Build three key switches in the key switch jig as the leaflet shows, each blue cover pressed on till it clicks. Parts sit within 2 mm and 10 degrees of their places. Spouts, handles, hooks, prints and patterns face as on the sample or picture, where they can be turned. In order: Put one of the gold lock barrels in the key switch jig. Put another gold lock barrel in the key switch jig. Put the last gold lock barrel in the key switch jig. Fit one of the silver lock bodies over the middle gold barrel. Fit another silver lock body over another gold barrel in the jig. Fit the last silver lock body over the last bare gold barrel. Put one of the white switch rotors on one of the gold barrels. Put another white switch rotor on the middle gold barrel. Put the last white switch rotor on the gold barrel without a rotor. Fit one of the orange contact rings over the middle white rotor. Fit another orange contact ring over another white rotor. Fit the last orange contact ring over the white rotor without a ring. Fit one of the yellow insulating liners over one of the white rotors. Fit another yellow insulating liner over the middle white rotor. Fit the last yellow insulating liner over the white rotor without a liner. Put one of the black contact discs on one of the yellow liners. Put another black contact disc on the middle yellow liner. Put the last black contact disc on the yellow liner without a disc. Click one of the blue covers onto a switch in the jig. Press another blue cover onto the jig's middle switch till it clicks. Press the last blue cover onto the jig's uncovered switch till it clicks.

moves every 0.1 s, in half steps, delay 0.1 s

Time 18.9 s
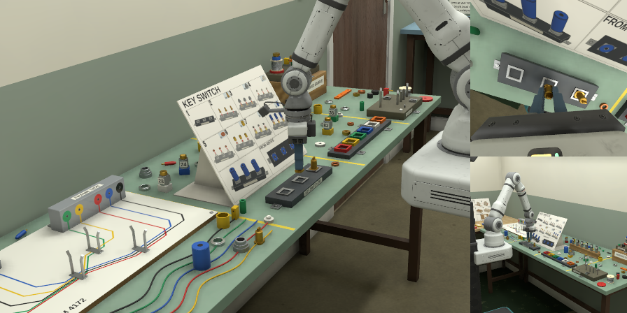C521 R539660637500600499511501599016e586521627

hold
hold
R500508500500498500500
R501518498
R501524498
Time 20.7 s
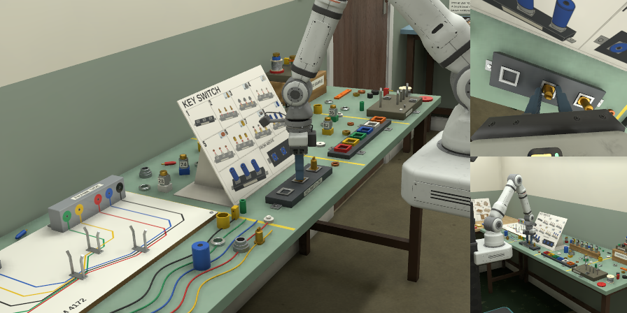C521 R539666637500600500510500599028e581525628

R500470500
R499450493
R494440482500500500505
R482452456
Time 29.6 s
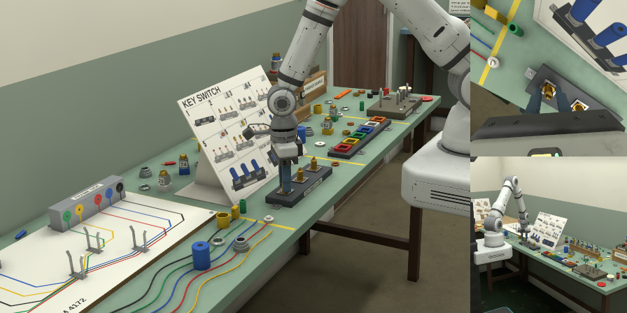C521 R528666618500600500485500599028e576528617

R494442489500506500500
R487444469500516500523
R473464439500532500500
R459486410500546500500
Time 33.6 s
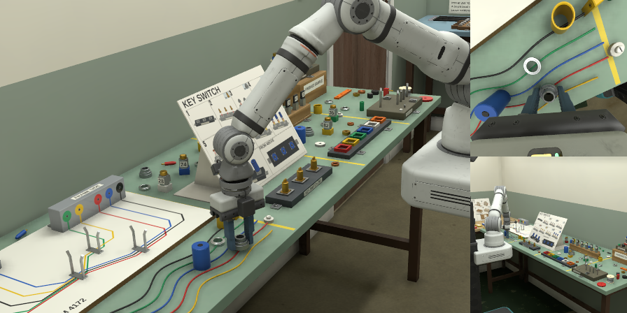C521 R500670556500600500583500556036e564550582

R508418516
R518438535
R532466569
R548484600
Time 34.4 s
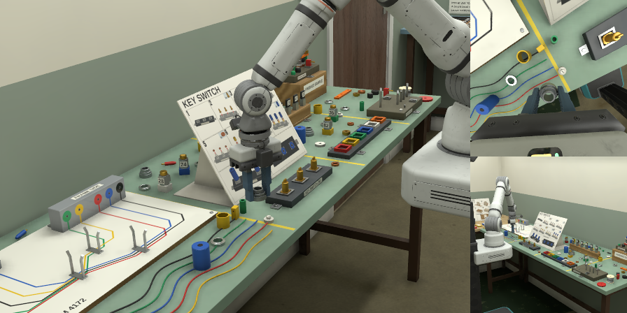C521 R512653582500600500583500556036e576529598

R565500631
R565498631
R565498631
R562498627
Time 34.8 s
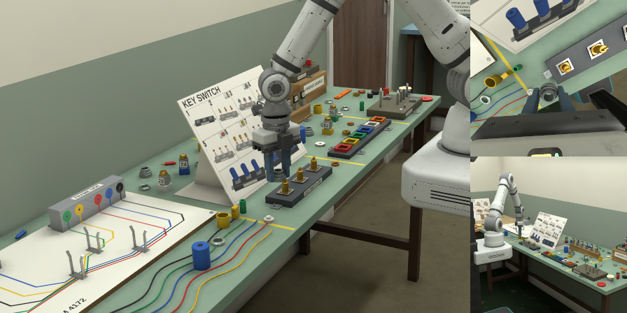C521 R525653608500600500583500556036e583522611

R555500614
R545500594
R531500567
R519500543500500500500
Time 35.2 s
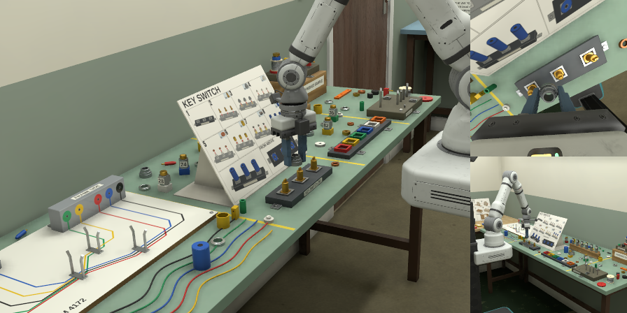C521 R537653631500600500583500556036e589519623

R508500518
R502498505
R500498500
hold
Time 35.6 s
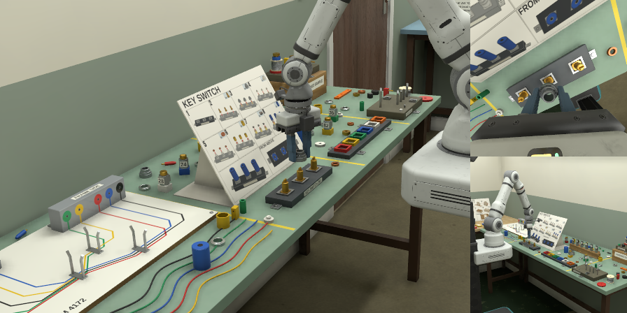C521 R539653637500600500583500556036e590518626

hold
R500508500501500498500
R500518500
R500524500
R500524500498500499500
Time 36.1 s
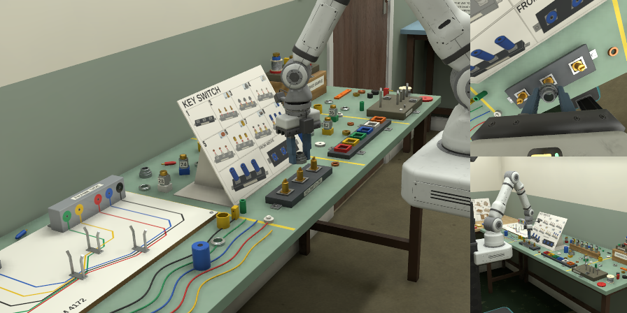C521 R539656637501600500583499556036e589519626

R502524501
R500526500
R500526500
R500526500
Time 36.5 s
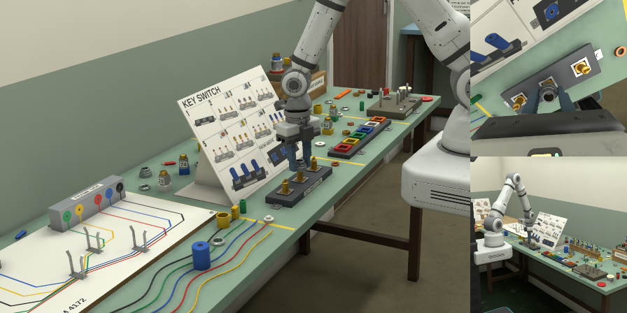C521 R539661637501600499583499556036e585522627

R502528501
R500526500
R500520500
R500510500
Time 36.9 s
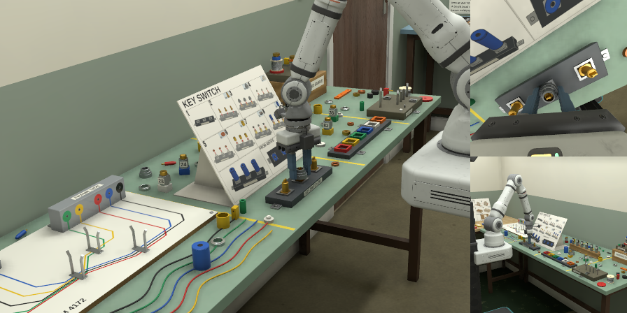C521 R539667637501600499583499556036e581525628

hold
R500500500
hold
hold
R500500500500500500512
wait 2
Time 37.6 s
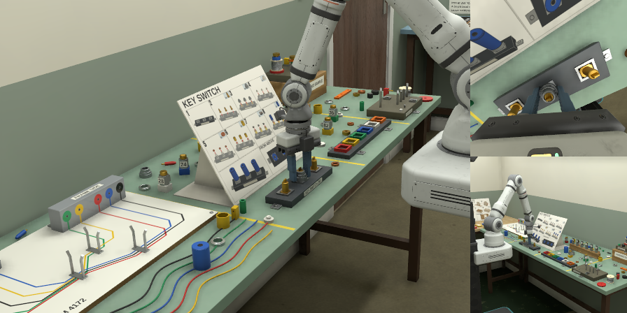C521 R539667637501600499583499556036e580526628

hold
hold
hold
R500492500
R500478500502500501500
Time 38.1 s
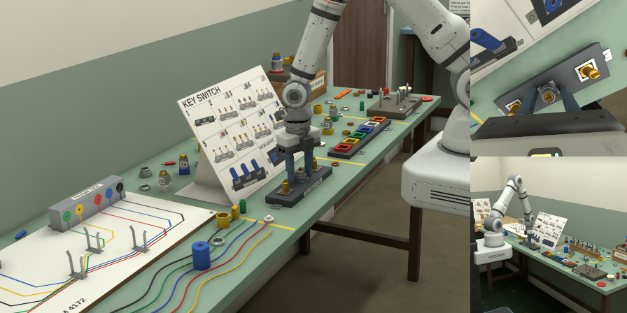C521 R539667637501600499583499556048e580526628

R501456503501500503500
R503436508
R512438529500496500503
R524456557500490500500
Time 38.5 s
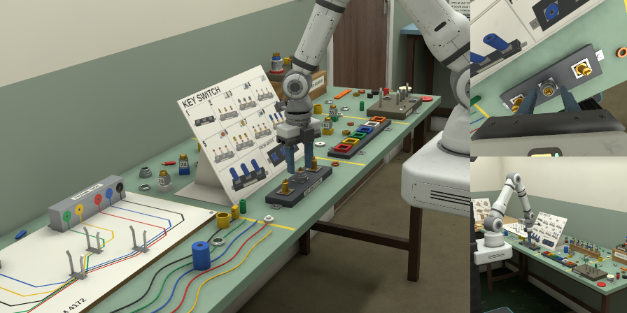C521 R539660637500600500583500556048e586521627

R535476588500486500500
R541486614500484500500
R543488630500482500500
R539490637500480500500
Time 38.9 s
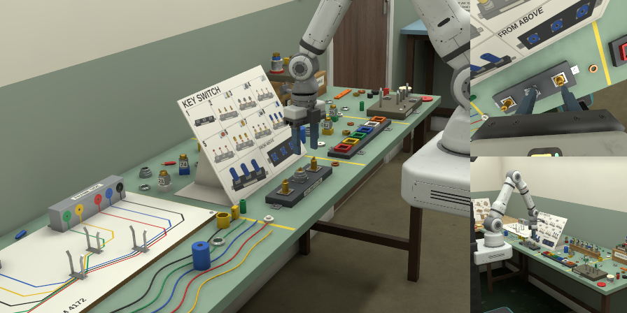C521 R545653653500600500578500563051e594518634

R536490638500480500500
R529490640501480498500
R524490640501480498500
R519492642503480499500
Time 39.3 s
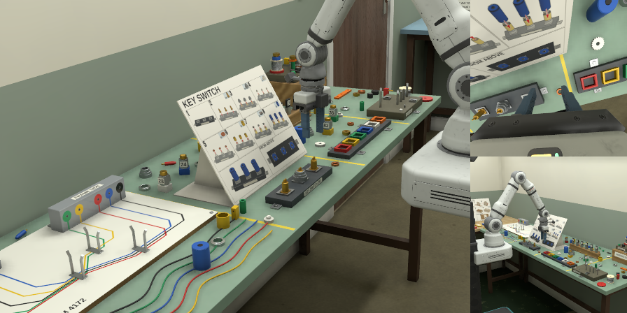C521 R553651681500600499569501573051e599519648

R515498642502480501500
R508506642502480501500
R502518642500480500500
R498526640501480498500
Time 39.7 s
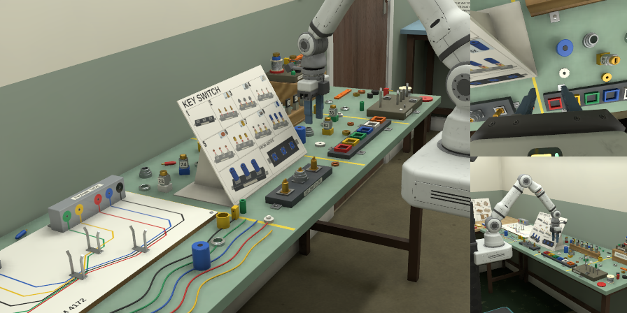C521 R556650709500600499558501582051e600525662

R494530630502482501500
R493528612502486501500
R492520583502490501500
R492514555503492499500
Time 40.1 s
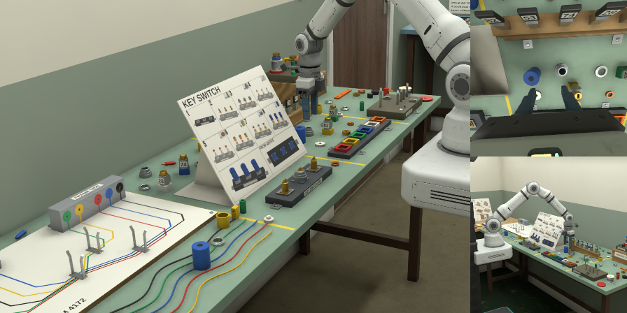C521 R556655735500600499547501588051e598539677

R494506530
hold
hold
hold
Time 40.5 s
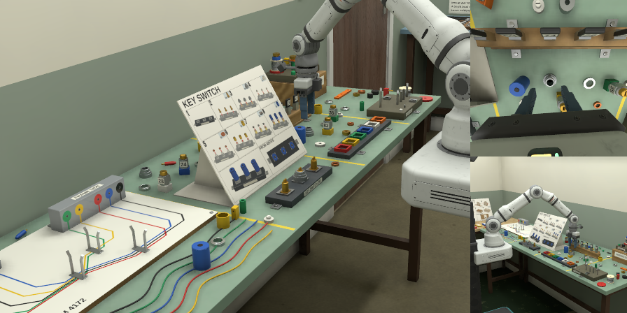C521 R555657743500600500544500590051e597544681

hold
R501516503
R500532504499500502500
R500550504
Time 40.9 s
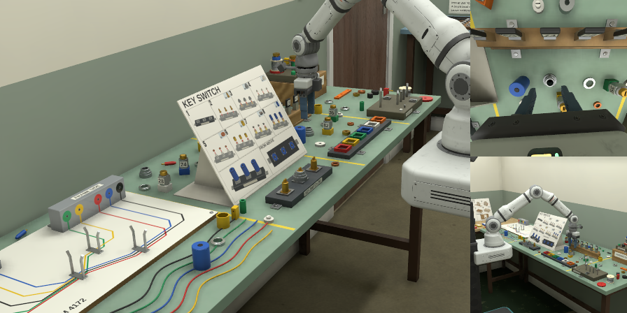C521 R555658743500600500544499590051e597544682

R500556504
R502556501
R500548500
R500532500
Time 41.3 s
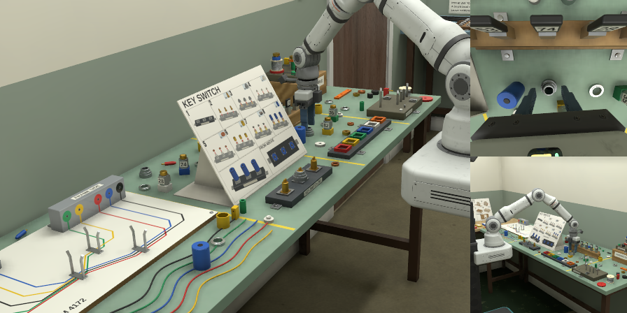C521 R555669744500600500544500590051e595551685

R500518500
hold
hold
hold
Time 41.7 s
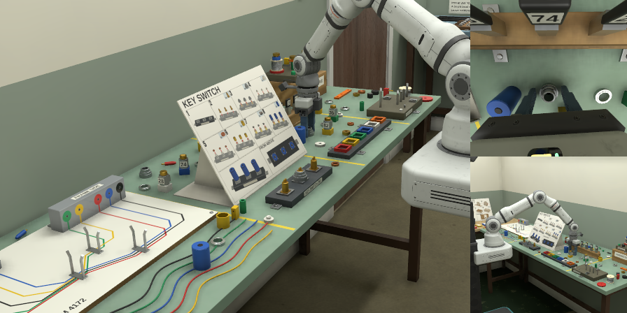C521 R555673744500600500544500590051e594553687

R500500500500500500477
R500500500
hold
hold
hold
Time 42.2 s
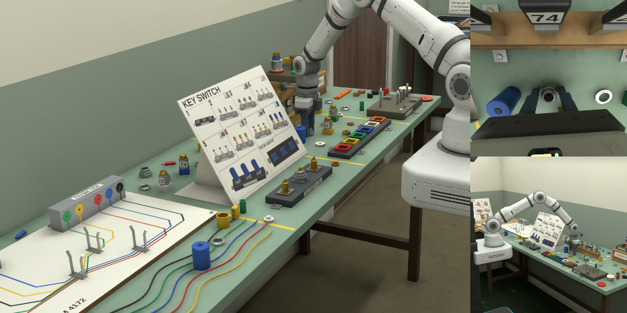C521 R555673744500600500544500590037e594553687

hold
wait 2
R500482500
R500462500
R500430500
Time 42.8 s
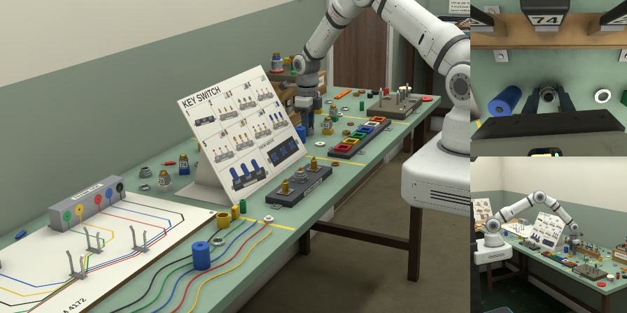C521 R555672744500600500544500590036e594553687

R502412496
R505416483
R509440458
R512468423
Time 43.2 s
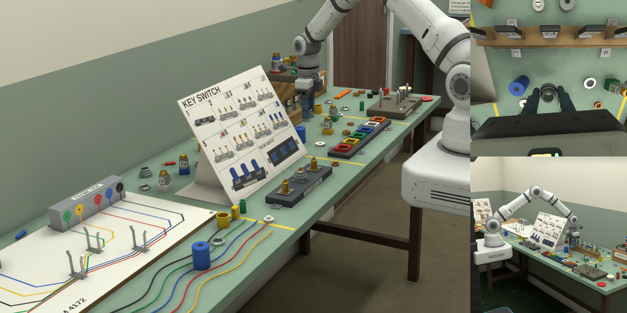C521 R555656742500600500544500590036e598544681

R515486391
R510494366
R503498356
R493498354
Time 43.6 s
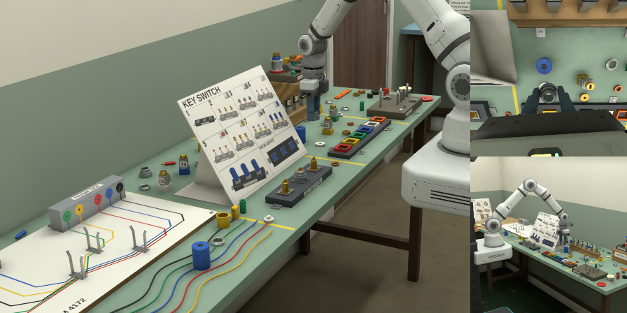C521 R557653719499600500544500590036e600531670

R489498355
R482498356
R480500355
R477498356
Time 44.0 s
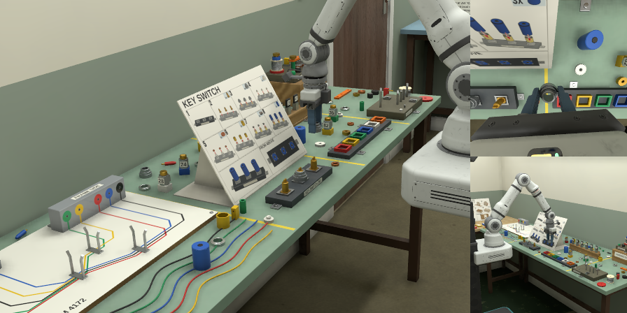C521 R555653690500600500544500590036e599522655

R478498359
R483498374498500499500
R487500395
R491500427
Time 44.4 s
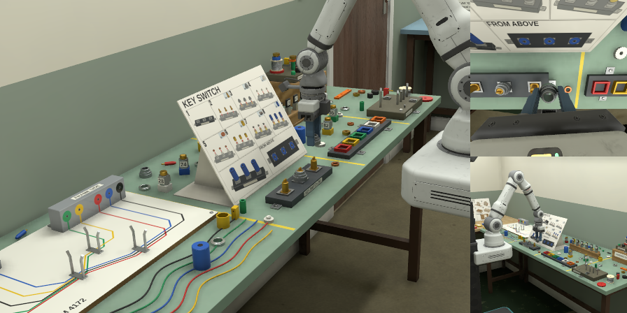C521 R551653663500600500544500590036e597518641

R493500454
R496498479500500500500
hold
hold
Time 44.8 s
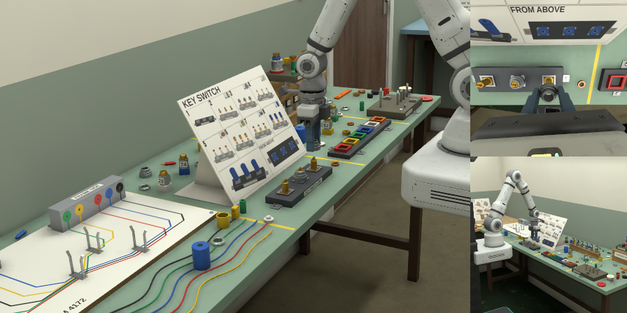C521 R550653655500600500544500590036e596516635

hold
R501508503
R501518503498500499500
R501526503
R499526502
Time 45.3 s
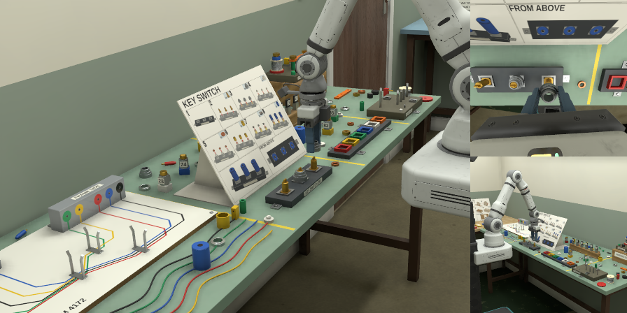C521 R550655655500600500544500590036e595517636

R500526500
R501526498
R500526500
R500528500
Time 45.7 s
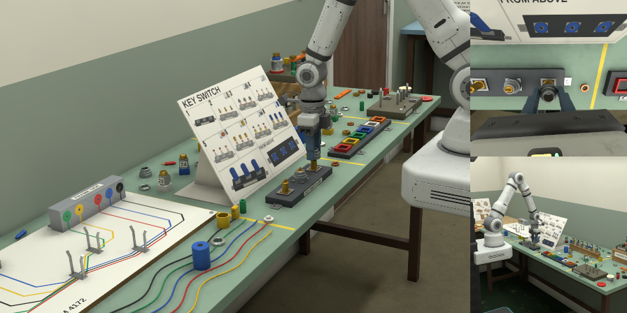C521 R550660655500600499544501590036e591520638

R500528500
R500526500
R500518500
R500510500
